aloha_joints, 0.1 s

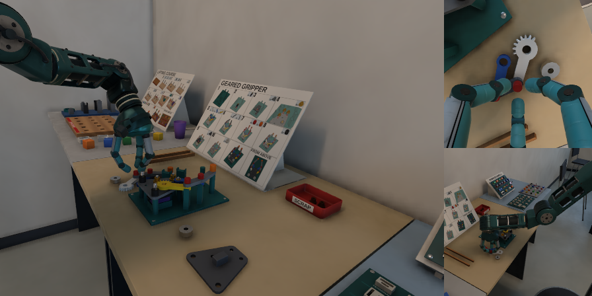R joints -35 34 49 -40 -88 -81, 499 212 42, 0 0 -100, -49 87 0, 23, tips 0 -20 152, 17 10 153, -17 10 152. Torso joints 771. Base. Camera 333 -452 318, 53 79 -31, 84 -53 7
[-0.619, 0.585, 0.859, -0.695, -1.545, -1.408, 0.16, 0.000, -0.020, 0.152, 0.017, 0.010, 0.153, -0.017, 0.010, 0.152, 0.771, 0.000, 0.000, 0.000]

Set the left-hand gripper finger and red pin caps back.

[-0.619, 0.596, 0.797, -0.697, -1.504, -1.374, 0.16, 0.000, -0.020, 0.152, 0.017, 0.010, 0.153, -0.017, 0.009, 0.152, 0.771, 0.000, 0.000, 0.001]
